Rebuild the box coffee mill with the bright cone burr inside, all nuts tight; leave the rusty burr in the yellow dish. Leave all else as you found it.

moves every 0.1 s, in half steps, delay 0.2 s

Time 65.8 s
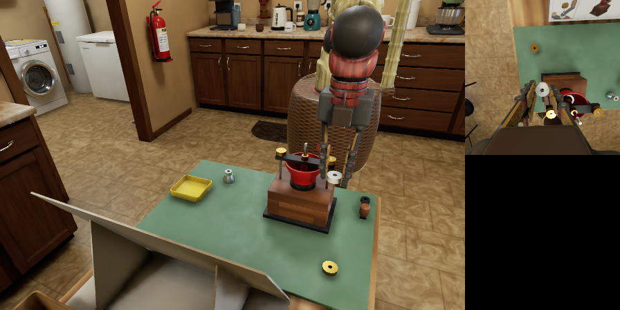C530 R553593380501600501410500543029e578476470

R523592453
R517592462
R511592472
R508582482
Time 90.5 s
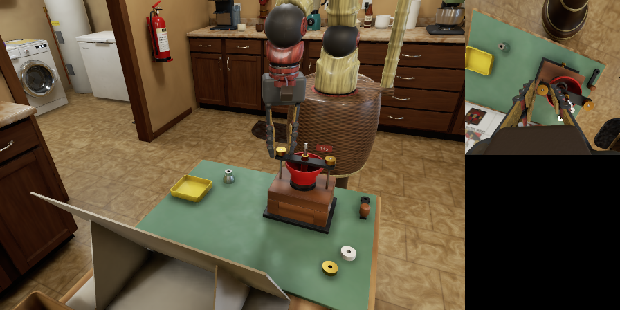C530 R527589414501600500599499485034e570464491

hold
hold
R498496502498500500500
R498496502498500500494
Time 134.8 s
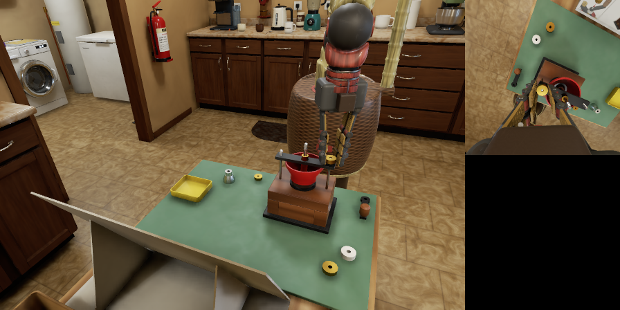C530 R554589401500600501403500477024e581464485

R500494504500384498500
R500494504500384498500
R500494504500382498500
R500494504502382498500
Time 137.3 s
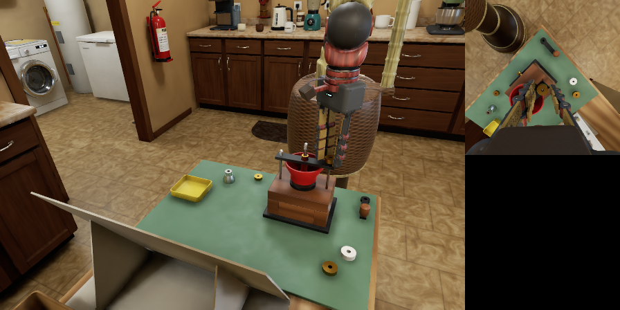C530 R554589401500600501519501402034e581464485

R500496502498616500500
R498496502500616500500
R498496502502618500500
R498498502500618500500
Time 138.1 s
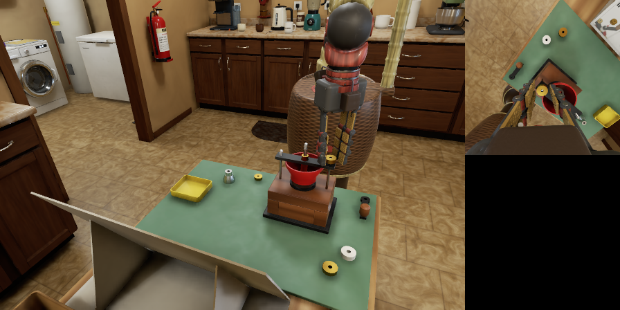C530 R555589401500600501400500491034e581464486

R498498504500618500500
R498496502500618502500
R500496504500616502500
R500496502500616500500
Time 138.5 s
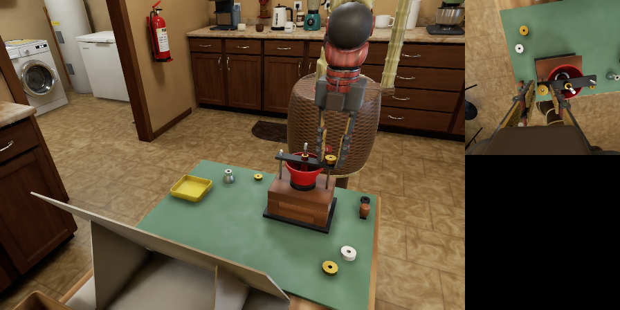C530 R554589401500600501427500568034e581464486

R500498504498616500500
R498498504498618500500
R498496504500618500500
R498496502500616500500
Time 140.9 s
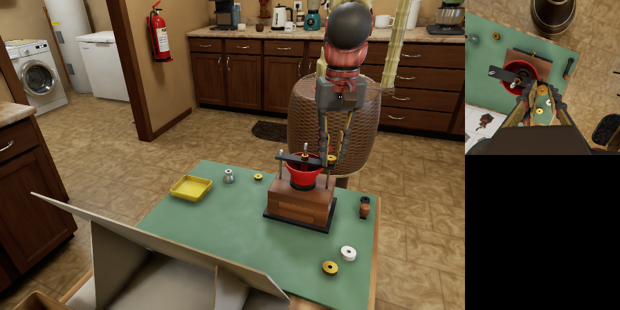C530 R555589401501600501600499493024e581464485

R498496502500416500500
R498496502500394500500
R498496502498390500500
R498496502498388498500
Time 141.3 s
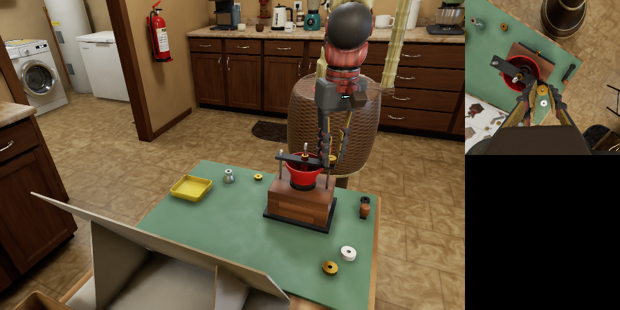C530 R555589401500600501592499540024e581464485

R498496502500388498500
R498496502500388500500
R498496502500388500500
R500496502500388498500
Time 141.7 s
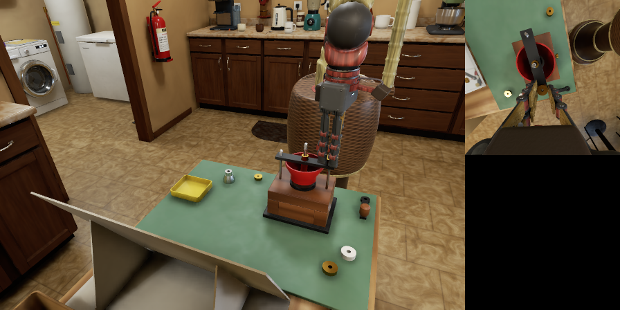C530 R554589401500600501545499589024e581464485

R500496502500390498500
R500496502500390498500
R500496502500390498500
R500496502500388498500
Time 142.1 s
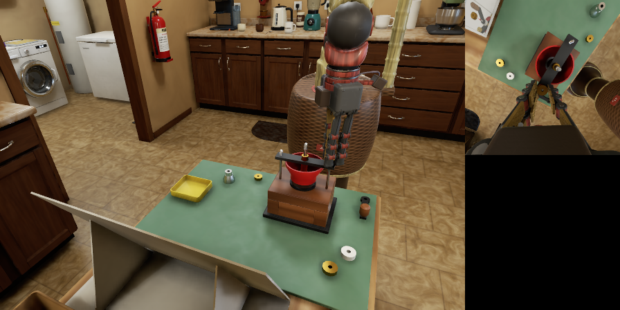C530 R554589401500600501468499595024e581464485

R500496502500388498500
R500496502498390498500
R500496502498390498500
R500496502500390498500
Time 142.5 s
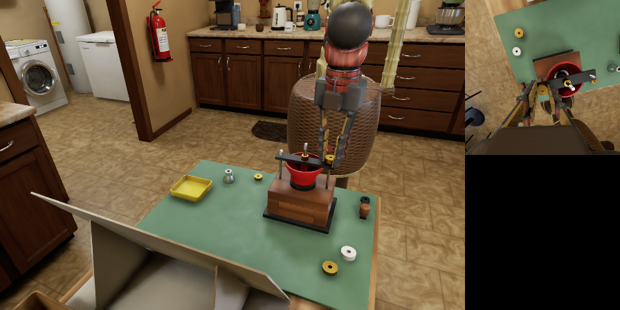C530 R554589401500600501406500535024e581464485

R500496502500390498500
R500496502500390498500
R500496504500388498500
R500496504500388498500
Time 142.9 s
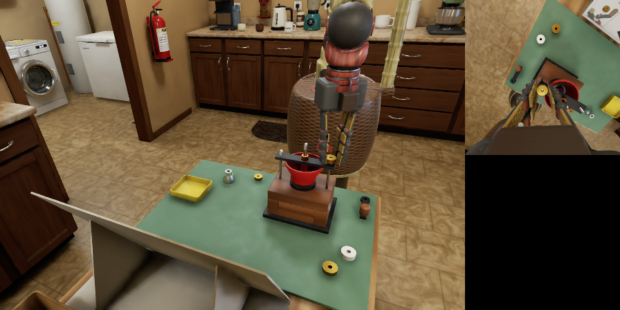C530 R554589401500600501406500467024e581464485

R500496504500390498500
R500496504500390498500
R500496504500390498500
R498496504500390498500
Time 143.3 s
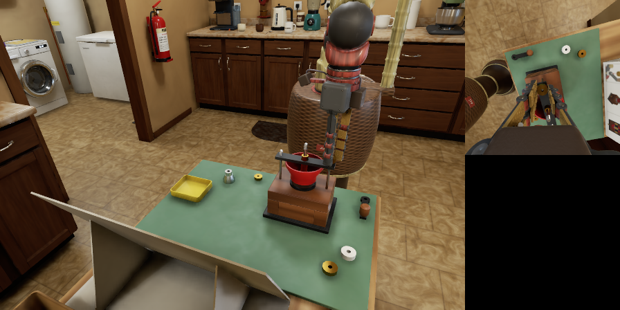C530 R554589401500600500457500410024e581464486

R498496504500390498500
R498496504500402500500
R498496502500418500500
R500496502500440500500
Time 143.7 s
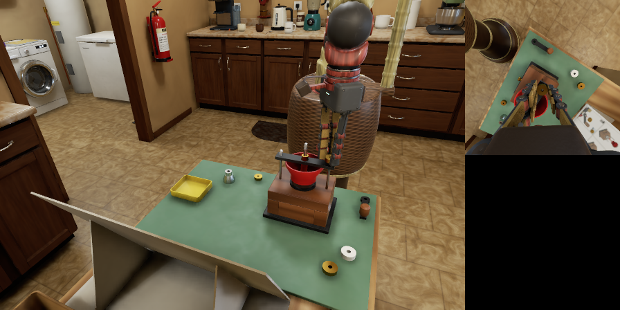C530 R555589401501600500533500406024e581464486

R500496502500462500500
R498496502500482500500
hold
hold
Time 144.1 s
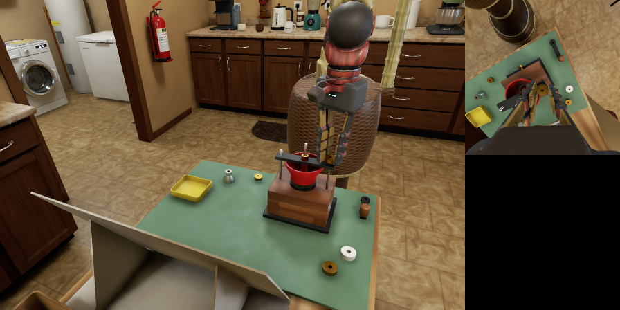C530 R555589401500600501566500425024e581464486

hold
R498494504
R498492504
R498490504
R498490502
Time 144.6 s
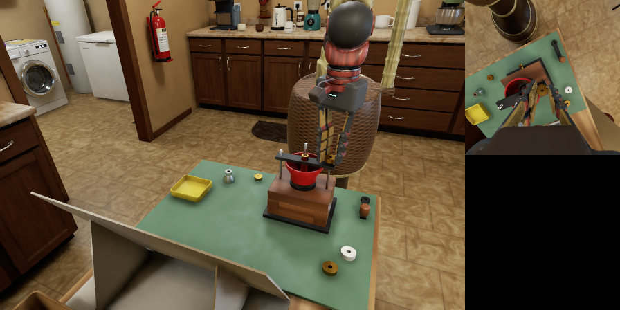C530 R554588401500600501567500425024e581464486

R500492502
hold
hold
hold
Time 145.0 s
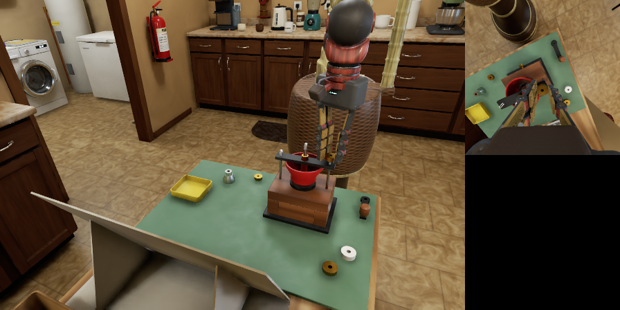C530 R555588401500600501566500425024e581463486

R500476504
R502458500498500500500
R512456486
R525476471500502500500
R541512449500504500500
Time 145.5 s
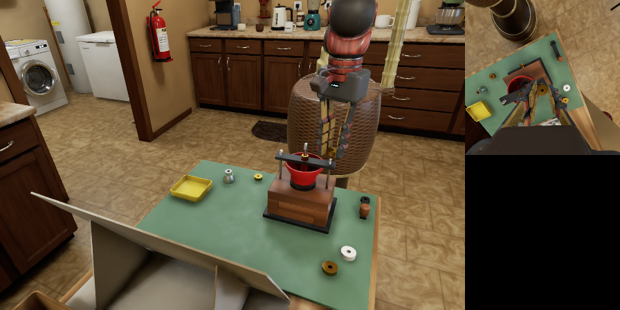C530 R556582400500600500566500425024e582462488

R551550439500506498500
R549578443498508498500
R541592453498508500500
R531600467498508500500
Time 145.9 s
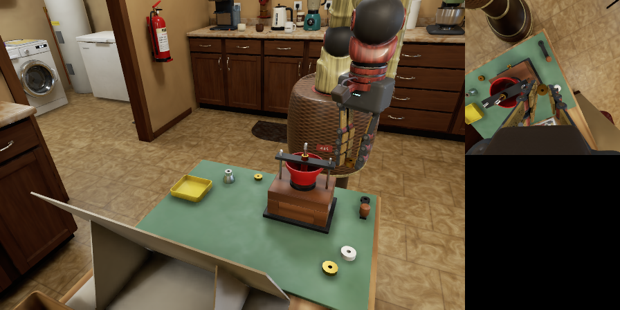C530 R565590388500600501563500423024e584469477

R523606475498506500500
R516606484496506498500
R510604490498506500500
R504588498498506500500
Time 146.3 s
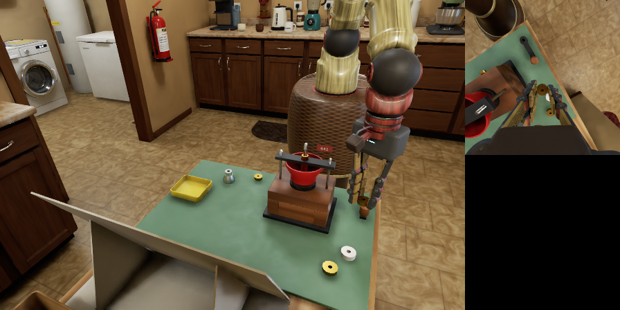C530 R570612382500600501560500420024e585481465

R500570502498504500513
R500546504
R500528504498502500500
R500512502
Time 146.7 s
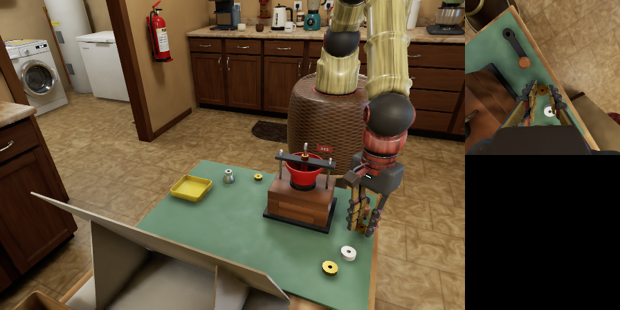C530 R571628381500600501557500418024e584490459

hold
R498496502
hold
hold
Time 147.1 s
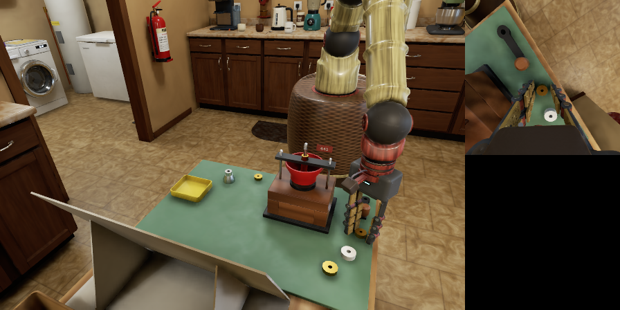C530 R571630381500600500557500418037e584491458

hold
R500478504
R498456504500502500503
R498430502500514500503
R496416506500526500503
R492404506500534500503
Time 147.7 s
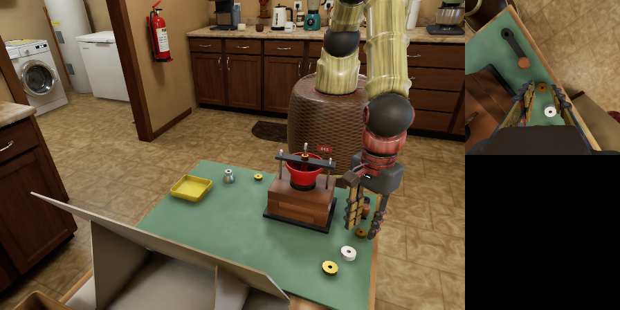C530 R571623381500600500554500416037e585486461

R488400510500538500503
R484400514500538500500
R478400518500538500500
R473404525502538498500
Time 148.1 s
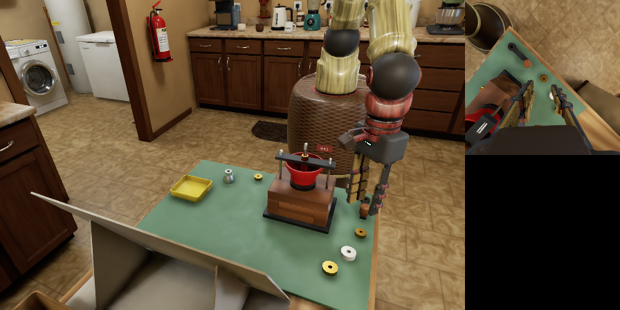C530 R569603382500600499530499405040e585476470

R467408531502538498500
R459414537502538500500
R453420545500538500500
R445432551500538500500
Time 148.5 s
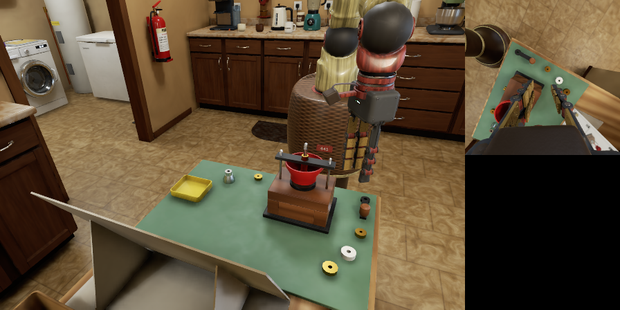C530 R561582389500600499500499400040e584467480

R437444557502538500500
R433462561502536500500
R433480559502534500500
R443500553502530500500
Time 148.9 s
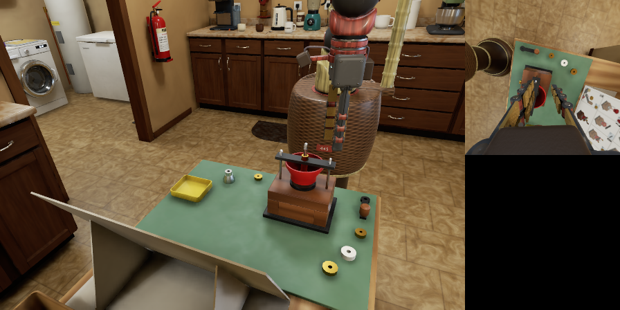C530 R551573399501600499476499403040e581460490

R457516541502524500500
R475522525502516502500
R488518512500510502500
R496508504
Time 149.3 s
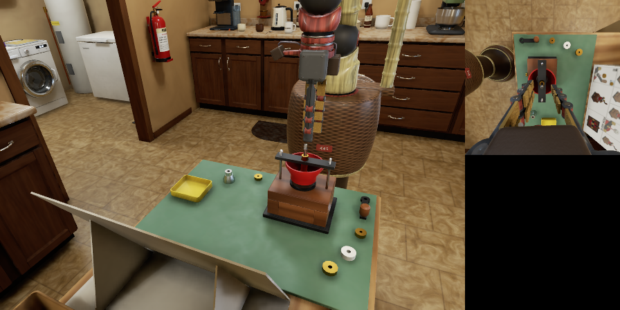C530 R541576407501600500459500409040e577459493

R500500504500502500500
hold
hold
R498518502
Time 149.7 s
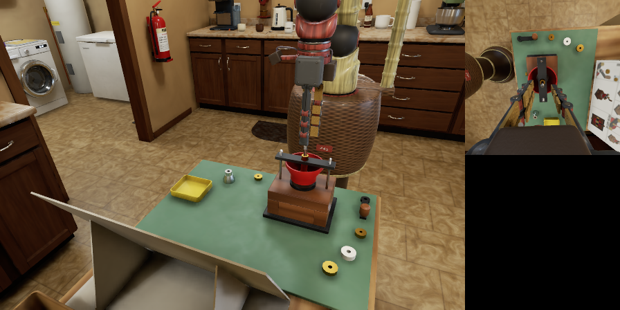C530 R541577408501600500457500410040e577459493

R498542502
R500562502
R500562502500500500477
R500548504
